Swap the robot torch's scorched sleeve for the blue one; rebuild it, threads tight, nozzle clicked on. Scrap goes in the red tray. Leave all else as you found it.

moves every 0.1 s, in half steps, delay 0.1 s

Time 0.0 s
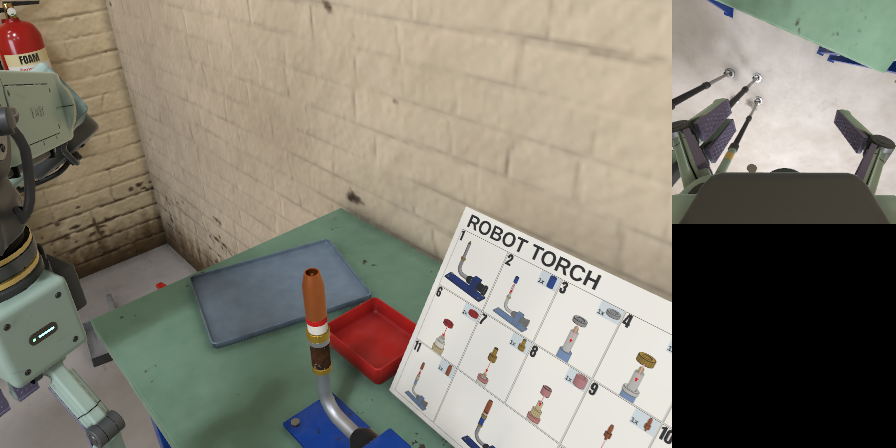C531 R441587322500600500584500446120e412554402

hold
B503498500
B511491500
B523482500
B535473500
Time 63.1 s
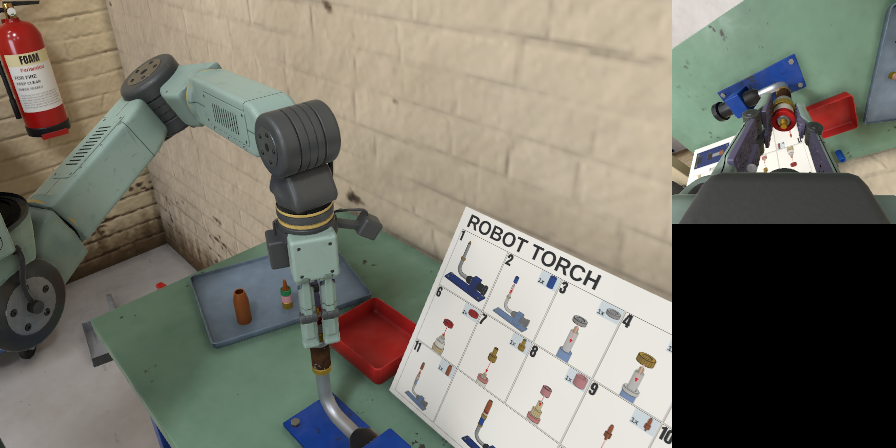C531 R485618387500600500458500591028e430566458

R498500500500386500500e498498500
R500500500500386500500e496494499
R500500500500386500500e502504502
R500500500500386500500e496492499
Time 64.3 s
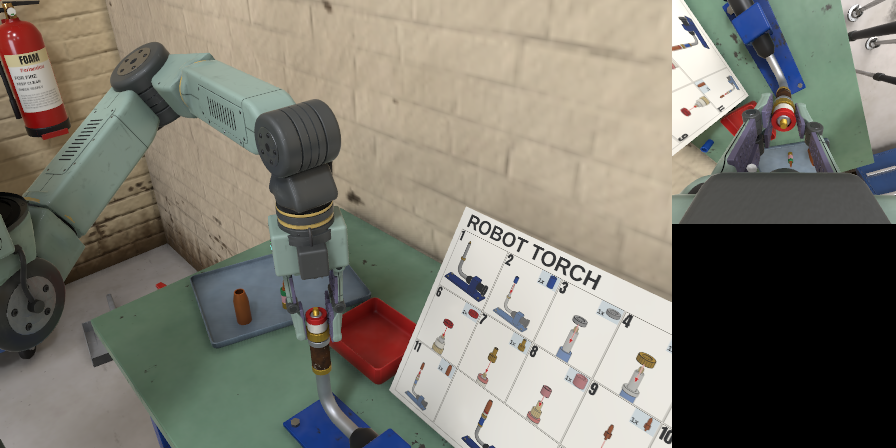C531 R485618387500600500402500482033e428561457

hold
R500500500500508500500
R500500500500544500500e510526508
R500500500500584500500
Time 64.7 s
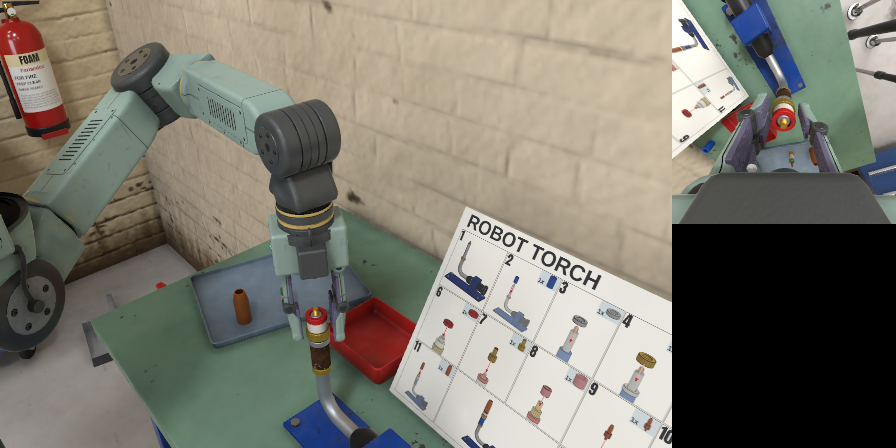C531 R485618387500600500400500494037e429563458

R500502500500604500500
R500502500500610500500e525554509
R500500498500612500500
R500500500500610500500e510522502
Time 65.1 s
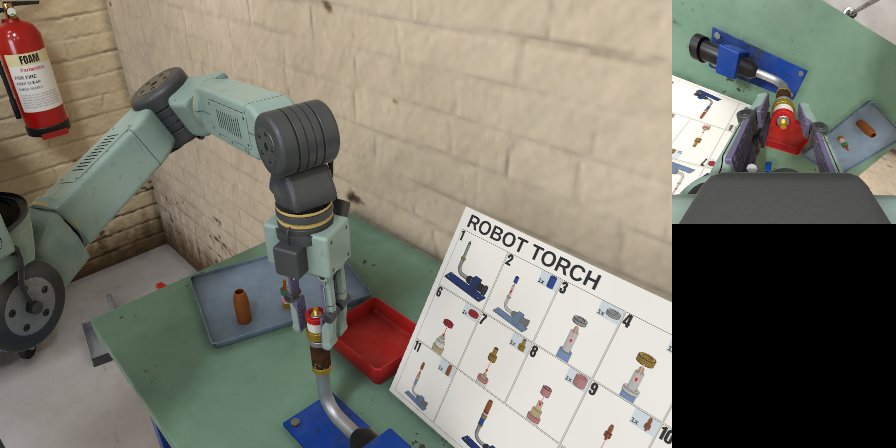C531 R485618387500600500424500565037e434574460

R500500500500610500500e506510499
R500500500500610500500e498496500
R500500498500612500500
R500500500500610500500e498494500
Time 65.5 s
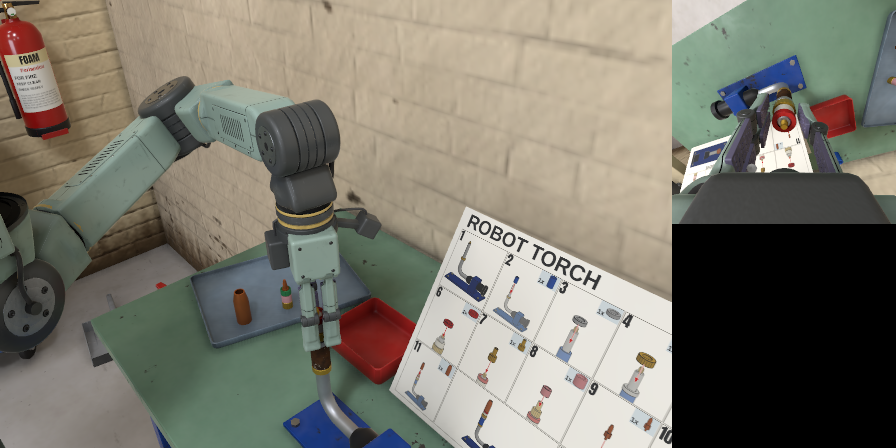C531 R485618387500600500493500600037e434575460

R500500500500610500500
R500500502500610500500e496494501
R500502500500610500500e500504502
R500500500500610500500e496490499
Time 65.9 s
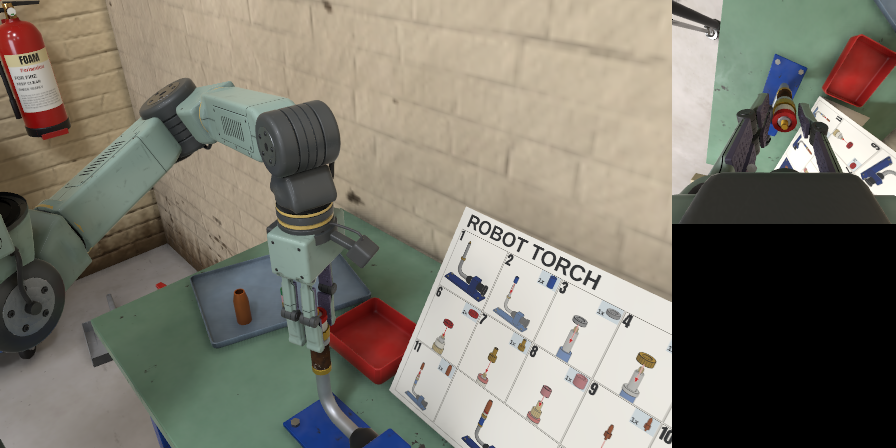C531 R485618387500600500565500576037e434575460

R500500498500612500500e502504500
R500500500500612500500e496494501
R500500500500610500500e502508502
R500498500500610500500e498496502
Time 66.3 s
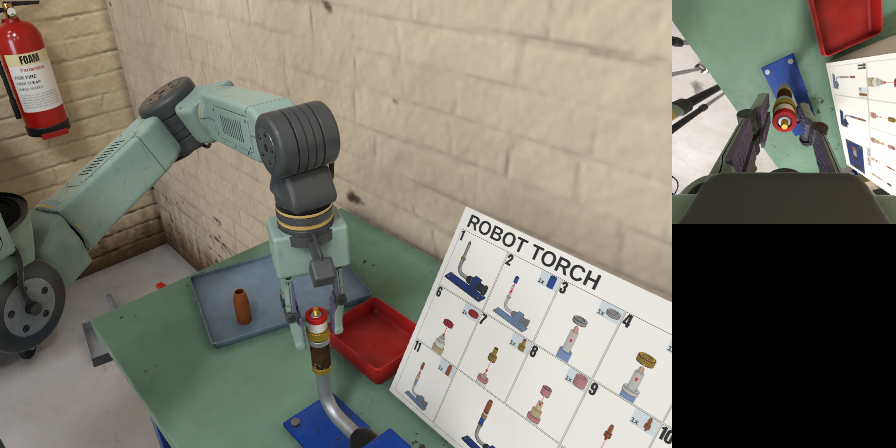C531 R485618387500600500600500507037e434575460

R500500500500612500500e502506500
R500500500500612500500e498496500
R500500500500612500500e502506500
R500500500500610500500e498494500
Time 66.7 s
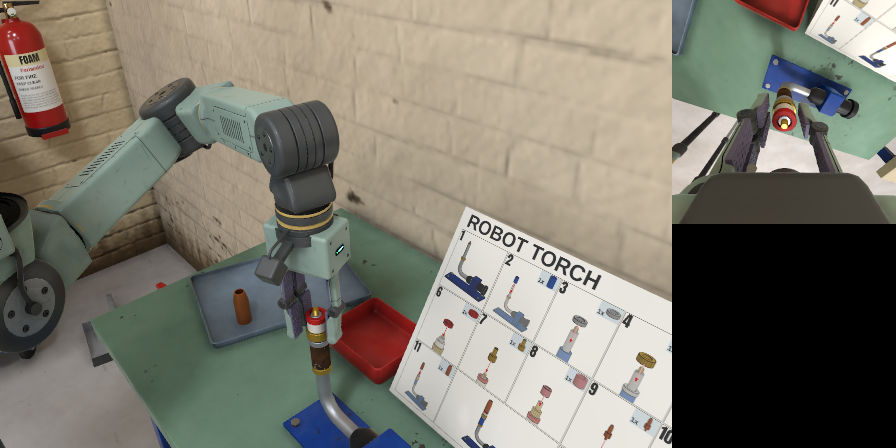C531 R485618387500600500574500433037e434575460

R500500500500608500500e502504500
R500500500500602500482e496492499
R500500500500570500500e494490499
R500500500500532500500
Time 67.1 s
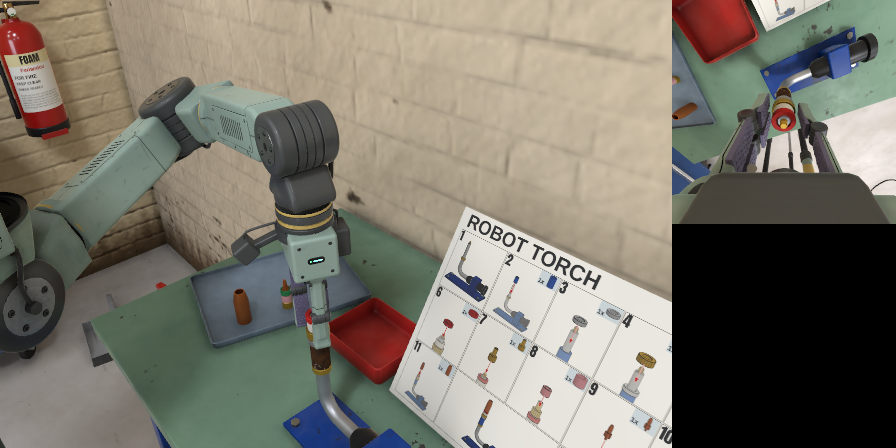C531 R485618387500600500516500401030e434574460

R500500500
R500500500500492500500
R500500500500452500500
R500500500500410500500
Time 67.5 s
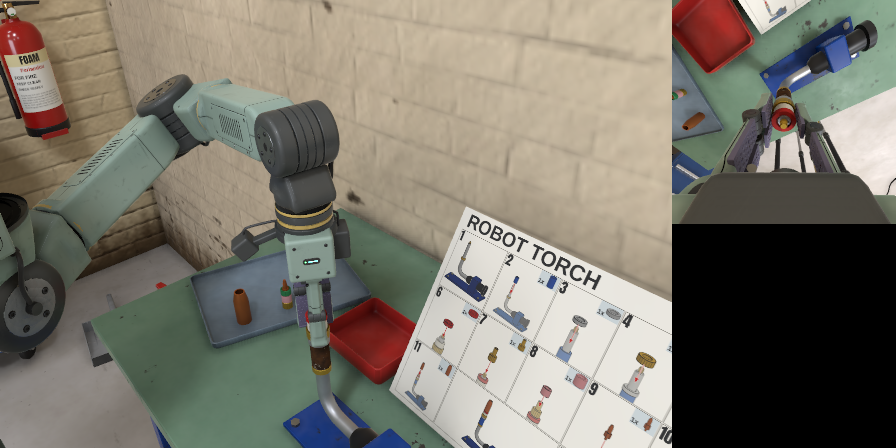C531 R485618387500600500524500403028e433573459

R500500500500388500500
R500500500500386500500e486472497
R500500502500384500500e495486497
R500500502500384500500e500500500
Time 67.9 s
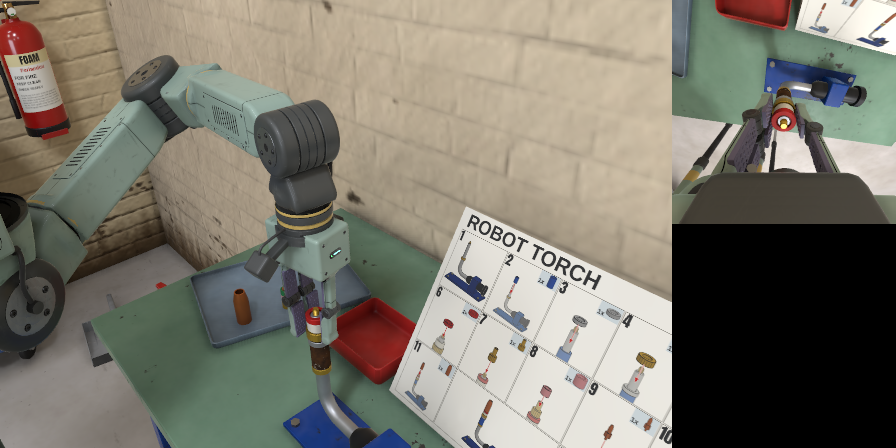C531 R485618387500600500587500451028e430566458

R500500500500384500500e502506502
R500500500500384500500e500500500
R500500500500384500500e498498502
R500500502500386500500e496494499
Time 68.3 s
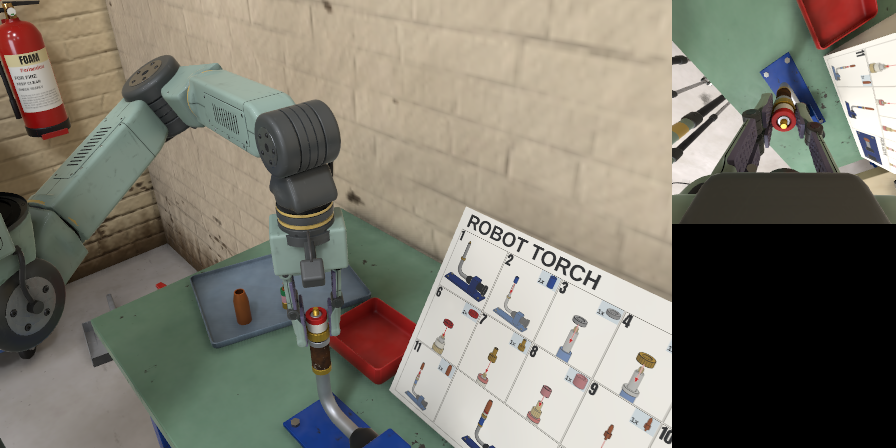C531 R485618387500600500595500530028e430566458

R498500502500384500500e500504502
R498500500500386500500e498500502
R498500500500384500500e500502502
R498500500500384500500e502504502
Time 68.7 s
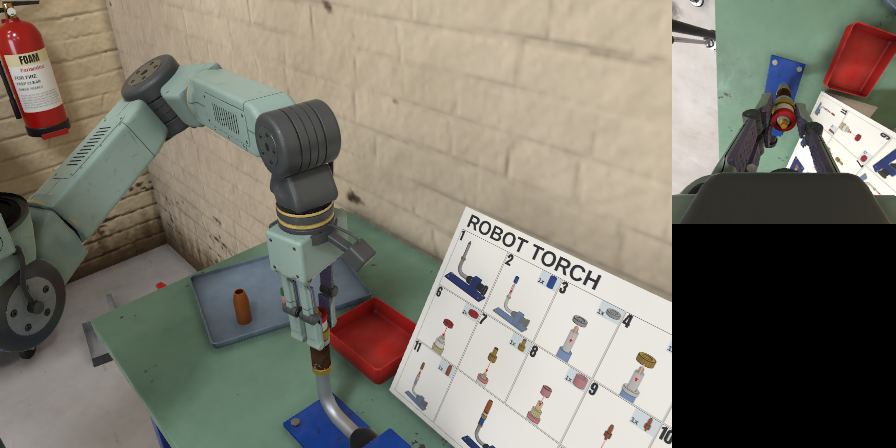C531 R485618387500600500543500590028e430566458

R498500500500384500500e500500500
R498500500500384500500e498498500
R498500500500386500500e496494499
R500500500500392500500e504506501
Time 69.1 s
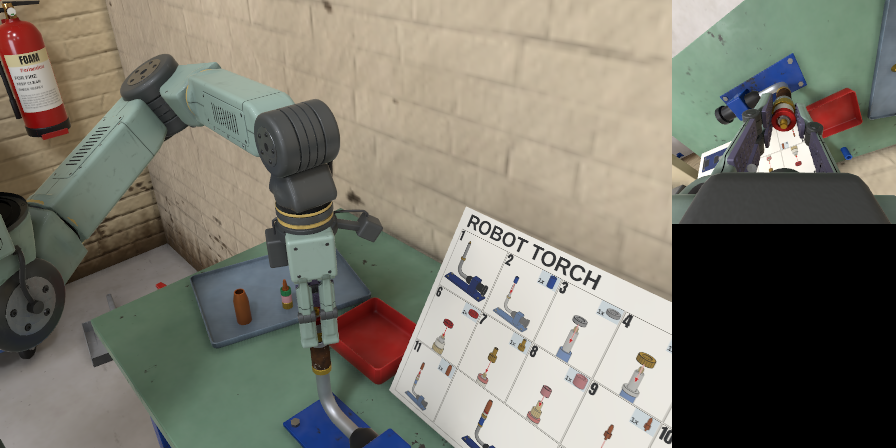C531 R485618387500600500463500593028e430566458

R500500500500432500500e505512503
R500500500500474500500
hold
hold
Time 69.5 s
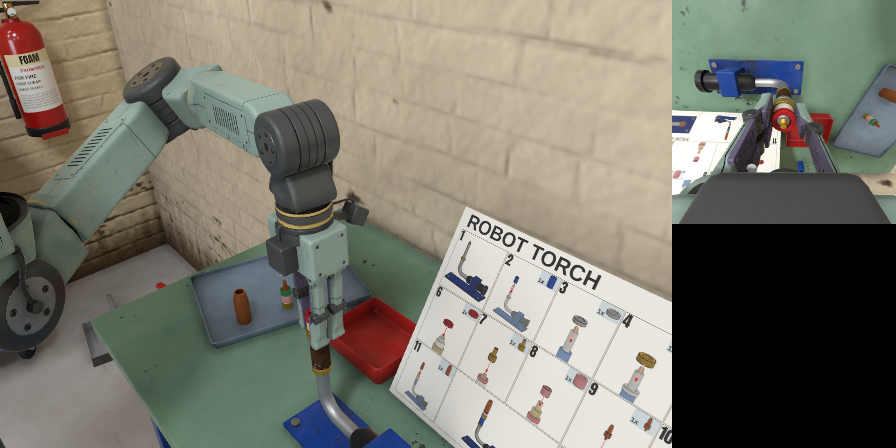C531 R485618387500600500437500577028e431567459

R500498500
R500496500
R500494500
R500494500
hold
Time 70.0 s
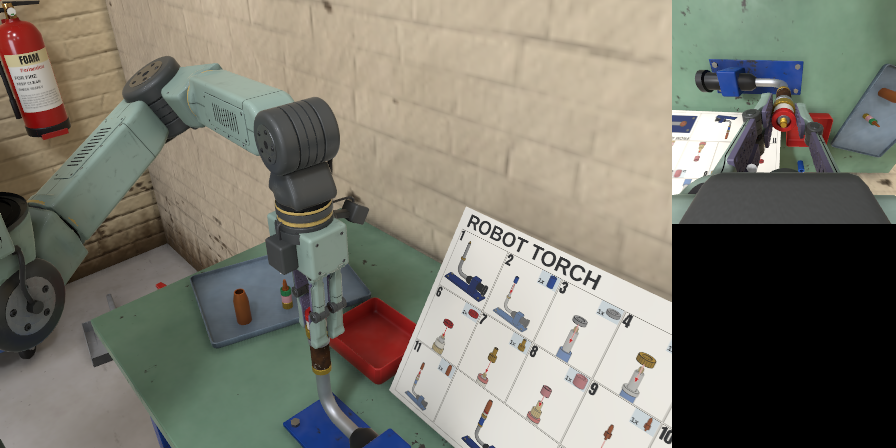C531 R485617387500600500437500577028e430566458

hold
hold
R500482500500506500500
R500464500500512500500
R500448500500520500500
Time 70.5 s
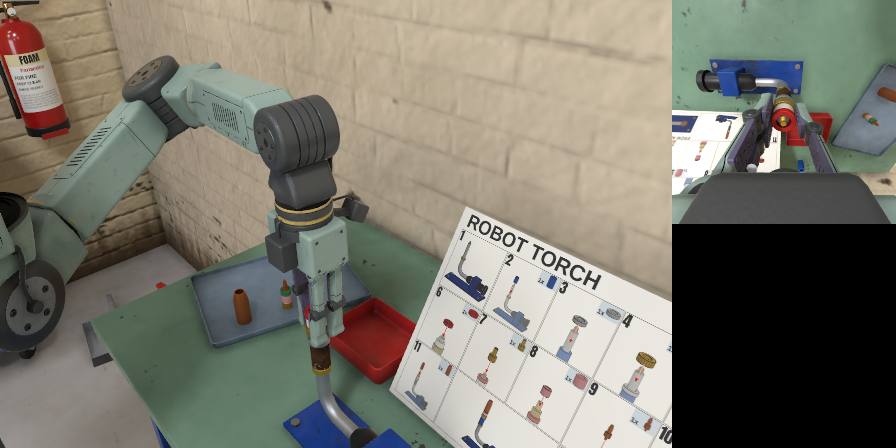C531 R485615387500600500439500579028e430565458

R498444502500524500500
R493452513500526500500
R483468529500526502500
R473484549500526502500e467528528
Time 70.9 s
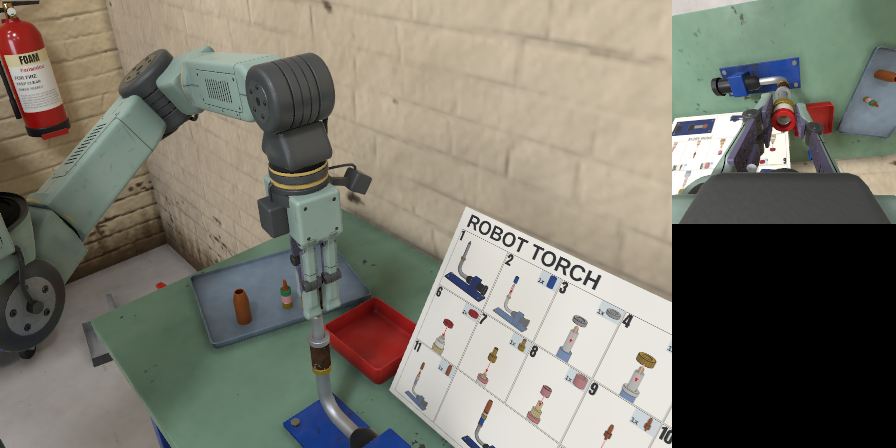C531 R483604390500600500455500589028e428565459

R463498566500526500500e449536536
R455512578500526500500e416520539
R448522587502526500500e390502534
R445532593502526500500e383510530
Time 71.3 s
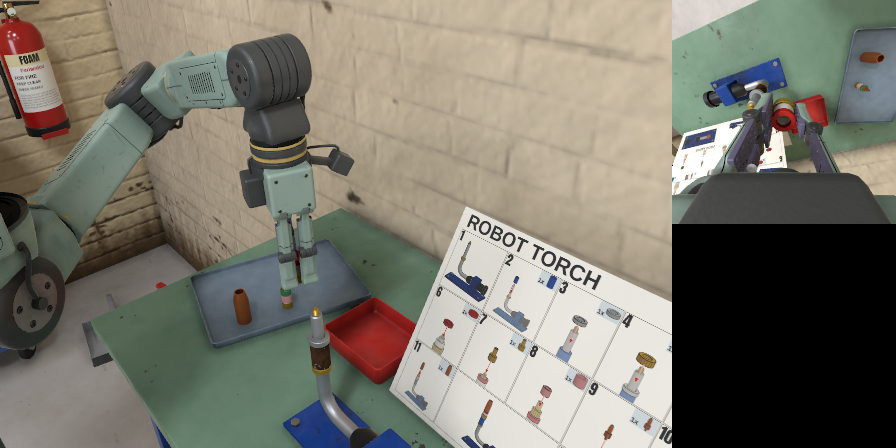C531 R476605403500600499471501596028e412569466

R448540591502526500500e386520525
R448542589500526502500e388520515
R448542587500526502500e387510504
R448542589500526500500e392520499
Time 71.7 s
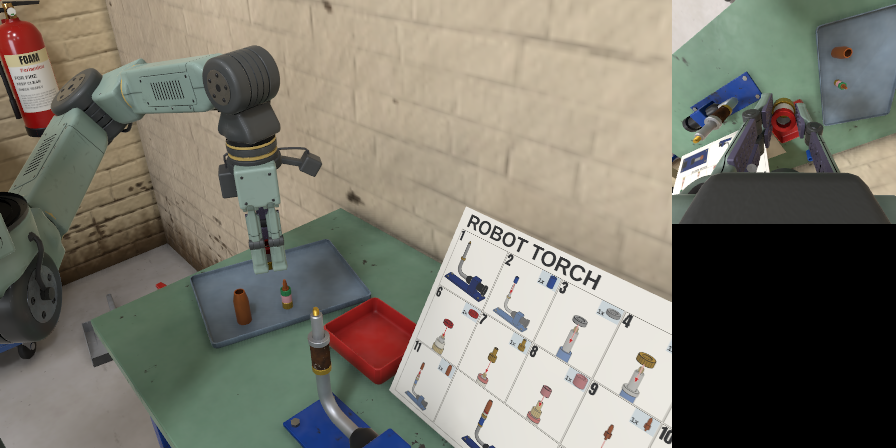C531 R465613422500600499489501599028e388573470

R448544591502526500500e395514492
R448544589502526500500e402522489
R448542589502526500500e406510480
R449544587500526500500e414522480
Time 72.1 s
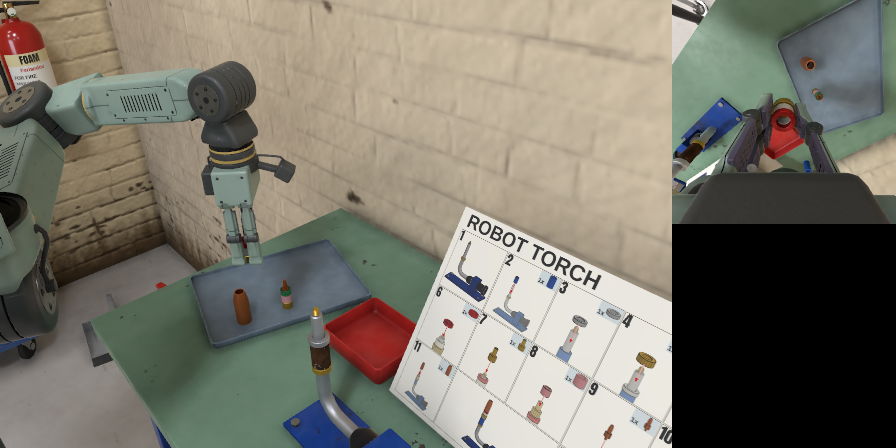C531 R454622440500600500508500600028e367577468

R448542587502526500500
R451542586502526500500
R454546582502526500500
R461558569500526500500
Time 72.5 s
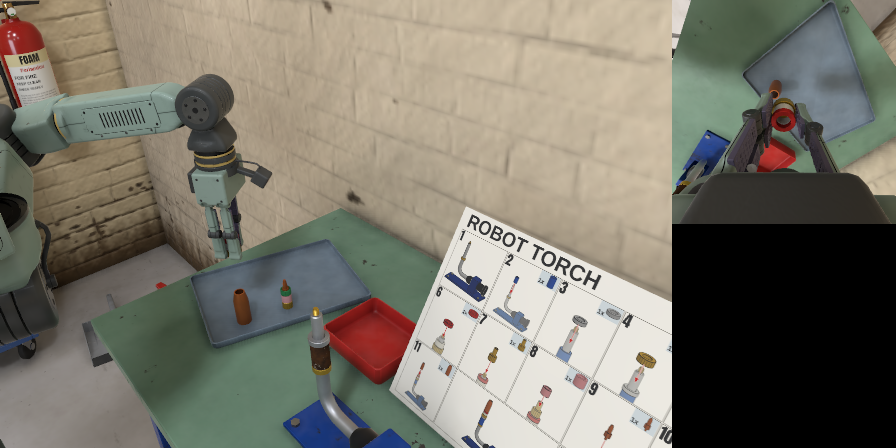C531 R444631458500600500526500597028e353586464

R470570553502528500500
R483580531502528500500
R493584515502526500500
R497582503500526500500
